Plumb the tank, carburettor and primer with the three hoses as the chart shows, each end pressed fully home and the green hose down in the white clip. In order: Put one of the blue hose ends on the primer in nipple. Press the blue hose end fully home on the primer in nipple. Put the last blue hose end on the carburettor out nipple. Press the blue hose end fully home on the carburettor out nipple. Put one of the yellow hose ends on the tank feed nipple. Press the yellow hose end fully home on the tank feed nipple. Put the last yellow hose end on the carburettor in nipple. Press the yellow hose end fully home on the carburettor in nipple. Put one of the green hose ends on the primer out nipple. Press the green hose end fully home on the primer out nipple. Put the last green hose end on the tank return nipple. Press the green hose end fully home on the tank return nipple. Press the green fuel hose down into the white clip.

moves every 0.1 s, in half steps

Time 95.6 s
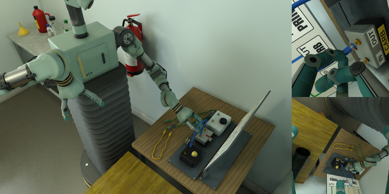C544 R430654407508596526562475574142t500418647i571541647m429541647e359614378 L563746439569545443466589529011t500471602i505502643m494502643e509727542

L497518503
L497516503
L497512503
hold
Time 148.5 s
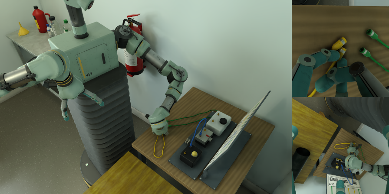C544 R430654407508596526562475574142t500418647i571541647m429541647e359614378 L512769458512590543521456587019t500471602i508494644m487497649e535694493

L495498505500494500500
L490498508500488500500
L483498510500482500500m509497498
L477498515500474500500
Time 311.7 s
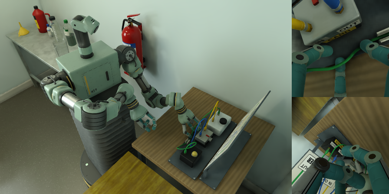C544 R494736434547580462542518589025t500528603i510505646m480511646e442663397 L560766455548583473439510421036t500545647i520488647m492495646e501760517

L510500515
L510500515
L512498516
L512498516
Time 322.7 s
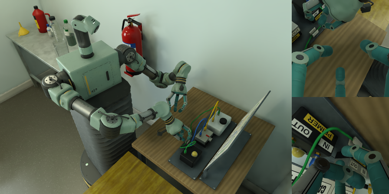C544 R541757433553582478538501593025t500528603i510505646m480511646e452693409 L533736470480567428416450478052t500545647i520488647m471483647e516748551

R448444517498502501500e490448475
R434446515495502503500
R418450511493502504500
R407454508491504504500
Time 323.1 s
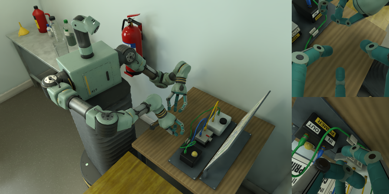C544 R530748435551582475539504592025t500528603i510505646m480511646e450684404 L533736470480567428416450478052t500545647i520488647m471483647e517748551

R401456506489504503500
R399456506489504503500
R399456506489504503500
R401456504488504505500
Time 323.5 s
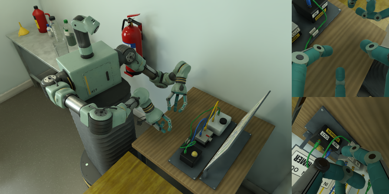C544 R513741436550581469541510591025t500528603i510505646m480511646e446674399 L533736470480567428416450478052t500545647i520488647m471483647e517748551

R403456505488504505500
R408458504489502503500e486436496
R427466503491502502500e490448499
R448476502495502503500e494466500
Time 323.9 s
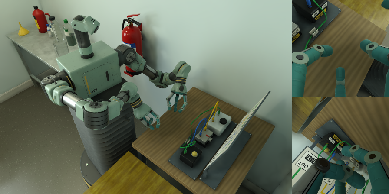C544 R499734436548579463542516589025t500528603i510505646m480511646e443663398 L533736470480567428416450478052t500545647i520488647m471483647e517748551

R471486500497502503500
hold
hold
hold
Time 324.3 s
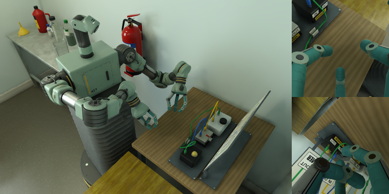C544 R496733436547580462542518589025t500528603i510505646m480511646e443661398 L533736470480567428416450478052t500545647i520488647m471483647e516748550

hold
hold
hold
hold
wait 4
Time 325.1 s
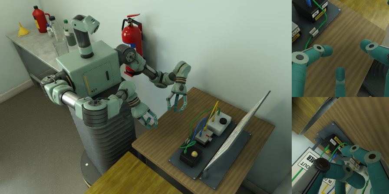C544 R496733436547580462542518589025t500528603i510505646m480511646e443661398 L533736470480567428416450478052t500545647i520488647m471483647e516748551

hold
hold
hold
hold
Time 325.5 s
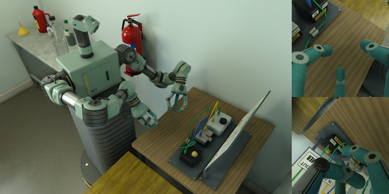C544 R496733436547580462542518589025t500528603i510505646m480511646e443661398 L533736470480567428416450478052t500545647i520488647m471483647e516748551

done
